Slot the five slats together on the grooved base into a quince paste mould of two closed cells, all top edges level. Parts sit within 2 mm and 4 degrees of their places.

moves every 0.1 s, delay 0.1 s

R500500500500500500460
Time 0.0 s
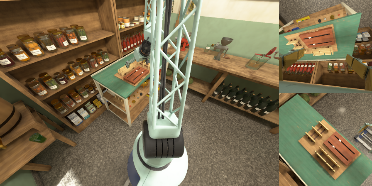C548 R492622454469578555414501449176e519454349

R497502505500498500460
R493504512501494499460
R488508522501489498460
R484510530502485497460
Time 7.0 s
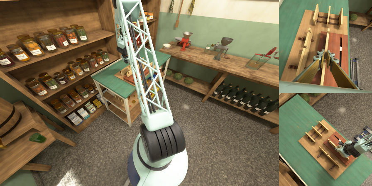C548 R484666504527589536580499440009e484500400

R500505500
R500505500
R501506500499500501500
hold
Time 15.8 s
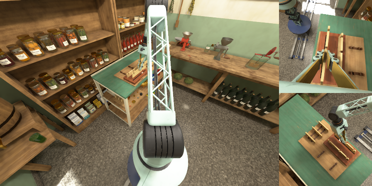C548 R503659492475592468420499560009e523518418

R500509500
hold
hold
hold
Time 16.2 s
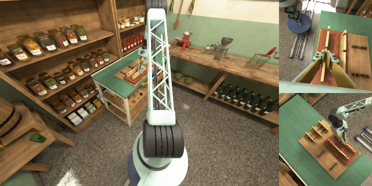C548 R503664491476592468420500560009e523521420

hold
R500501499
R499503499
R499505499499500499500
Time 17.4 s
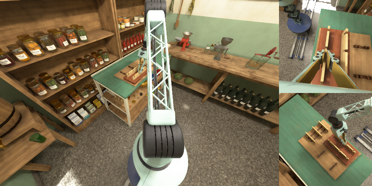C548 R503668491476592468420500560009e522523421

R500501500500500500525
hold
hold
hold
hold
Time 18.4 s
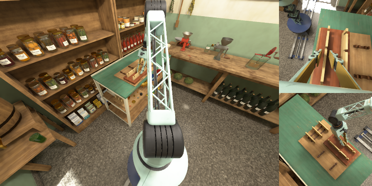C548 R503668491476592468420500560034e522523421

R501470502501504497500
R503472505501509494500
R509480513501518489500
R514489520502526485500
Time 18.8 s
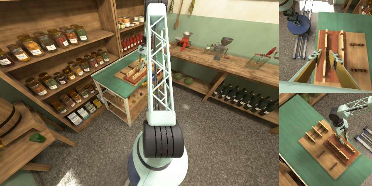C548 R504656493479594472427504568034e521516417

R515497523502530485500
R515499522503531485500
R516500522505531485500
R514500521506532486500
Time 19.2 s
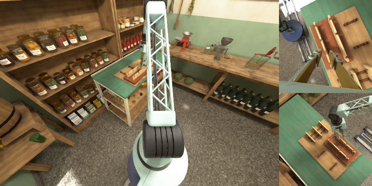C548 R511655502490598481467514593034e520514415

R514500520507532487500
R513501520508532488500
R512500520509533489500
R513500519510533490500
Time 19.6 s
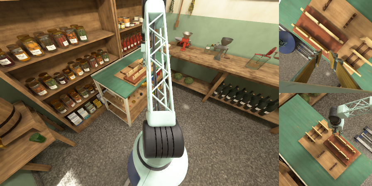C548 R517654511501600492517508598034e518512415

R513500519510532491500
R512500518511532493500
R512501518512532494500
R513501518512532495500
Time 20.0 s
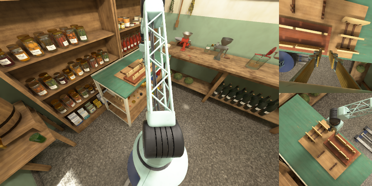C548 R522654519510599503562491578034e517511414

R513501519513531496500
R513501519514531498500
R513500518514531499500
R514500519515531500500
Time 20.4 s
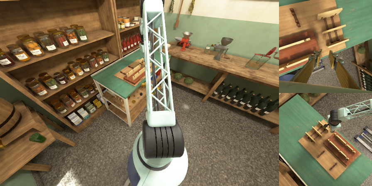C548 R527654527518597514590478538034e516511414

R514501520515531501500
R514501520515530503500
R515501522516530504500
R516501523517529505500
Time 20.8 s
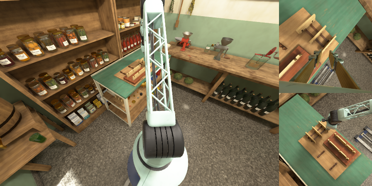C548 R533654535523594524597479488034e517512415

R516503524517528506500
R516507524516527507500
R513515519513520506500
R509521513508512503500
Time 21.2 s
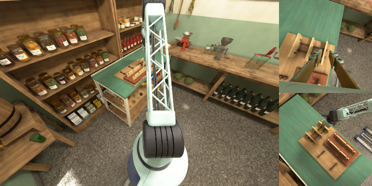C548 R540656545526590534584495446034e519516417

R505520507505506501500
R502514503
R501507500
R500503500
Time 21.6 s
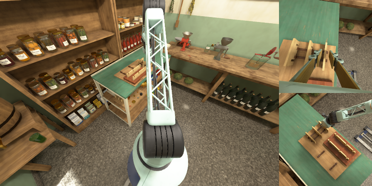C548 R542663548528589536580500440034e520521420

hold
hold
R500508500
R500516500
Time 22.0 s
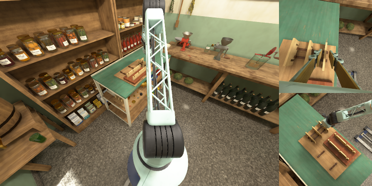C548 R542664548528589537580500440034e520521420

R500521501
R500519500
R501516500
R500512500500500500466
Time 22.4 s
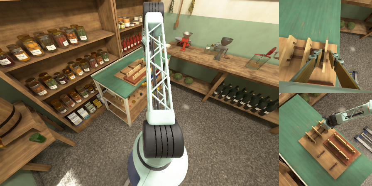C548 R542672548528589537580500440034e520525422

R500505500
hold
hold
hold
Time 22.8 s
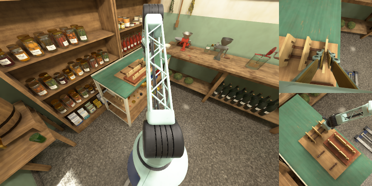C548 R542674548528589537580500440010e520527423

hold
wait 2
R500490500
R500479500
R499467498
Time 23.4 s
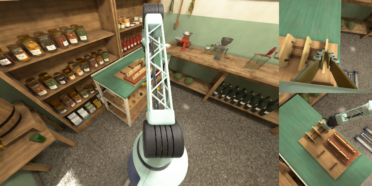C548 R542673548528589537580500440009e520526422

R497461497
R490457490499499500500
R482457483499496500500
R478469480499487500500
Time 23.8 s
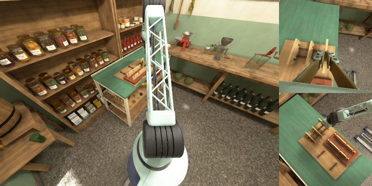C548 R540657546527589538581500441009e519515417

R478483481499477500500
R483494485499475501500
R487496487499477502500
R489499489498480502500
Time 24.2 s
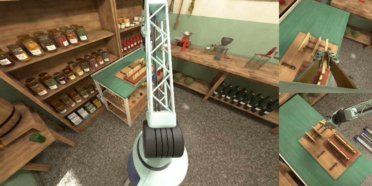C548 R531647538518588544594499465009e518501407

R490500490498482501500
R491501492499483501500
R493500493500484501500
R493500493500485502500
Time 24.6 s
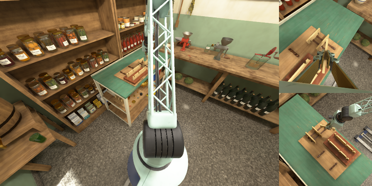C548 R527647534505589546600499492009e522497404

R492501493499485501500
R492501493499485501500
R492501493499484501500
R492500492500483501500
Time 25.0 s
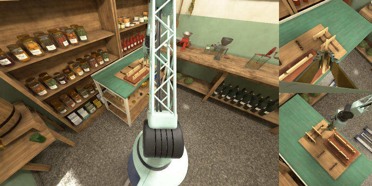C548 R523647531494589546599499514009e525495402

R490501491499482501500
R488501490499479501500
R487501488499476501500
R485501485500472502500
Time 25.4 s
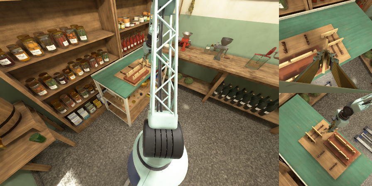C548 R519647527483589542592499540009e528495402

R482502483500470502500
R483506485499474502500
R487510488499479502500
R494512493499488501500
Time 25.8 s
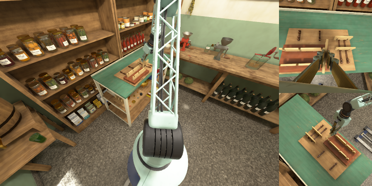C548 R512647520467589532569499573009e532497403

R498511497499495501500
R500507499
R501503500
hold
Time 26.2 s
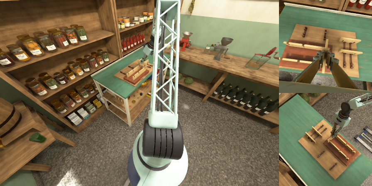C548 R510652518463589527560500580009e533500405

hold
hold
R500502501
R499504501
R499506501
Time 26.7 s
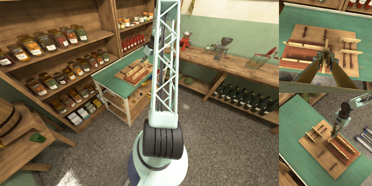C548 R510652519463589527560500580009e533500406

R500505500
R500505500
R500505500
R500506500
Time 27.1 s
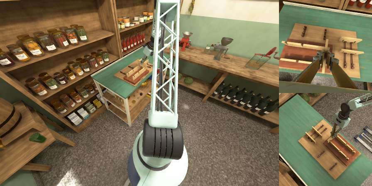C548 R510654519463589527560500580009e533502407

R500506499
R500505499
R500505500
R500506500
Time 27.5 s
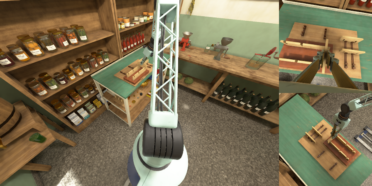C548 R510657519463589527560500580009e533503408

R500506500
R500505500
R500505500
R500505500
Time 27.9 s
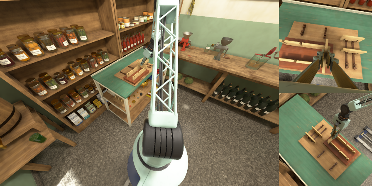C548 R510659519463589527560500580009e533505409

R501505500
R501505500
R500505500
R500505500
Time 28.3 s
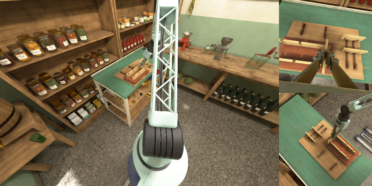C548 R510662519463589527560500580009e533506410

R500505500
R500506500
R500506500
R500506500
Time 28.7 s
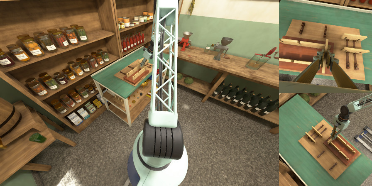C548 R510664519463589527560500580009e533507411

R500505500
R500505500
R500505500
R500505500
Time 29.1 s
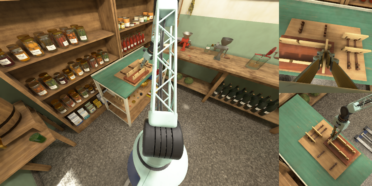C548 R510666519463589527560500580009e533509412

R500504500
R500503500
hold
hold
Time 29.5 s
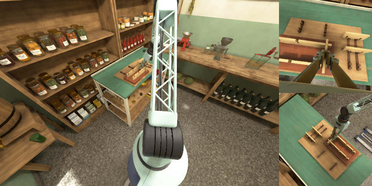C548 R510668519463589528560500580009e534510412

R500500500
hold
hold
hold
R500500500500500500525
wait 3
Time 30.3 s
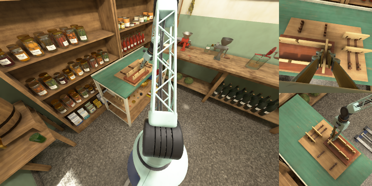C548 R510668519463589527560500580024e534510412

hold
hold
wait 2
R500491500
R500480500500501500500
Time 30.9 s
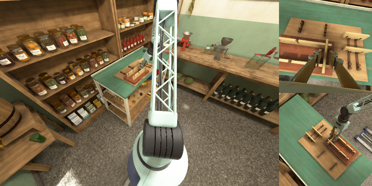C548 R510668519463589527560500580034e534509412

R501471502500503500500
R502471506500507500500
R505479518500517500500
R508489528500526500500
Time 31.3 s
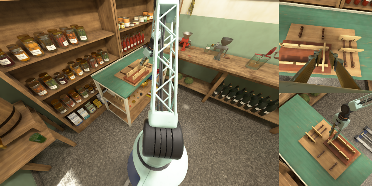C548 R511656521465589531567500574034e533503408

R508498529500527500500
R507500524501525499500
R506499521501523499500
R505501519501522499500
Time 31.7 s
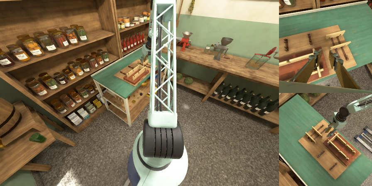C548 R514654532479589541590501544034e528503408

R505501516501519499500
R504500514502517498500
R504501513501516498500
R503501512501516499500
